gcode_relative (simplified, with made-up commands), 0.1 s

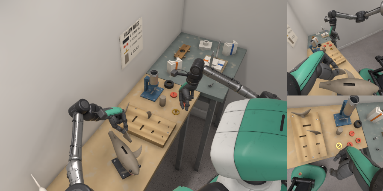R 509 -220 135, -50 33 -80, 78 -23 -58, 16, tips 15 25 124, 15 68 125, 6 44 74, -10 41 66, -21 39 60. L 505 116 210, -40 -21 -89, -31 95 -8, 0, tips 15 -38 124, 16 -53 126, 6 -45 63, -10 -43 56, -22 -41 51. Base. Camera -103 437 1056, 59 -41 -69, -57 -82 -1

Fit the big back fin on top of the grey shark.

T1 G91 G1 X0.0 Y0.0 Z0.0 A0.0 B0.0 C0.0 S15.5
T2 G91 G1 X-7.1 Y7.0 Z1.4 A0.3 B0.7 C-4.1 S0.1
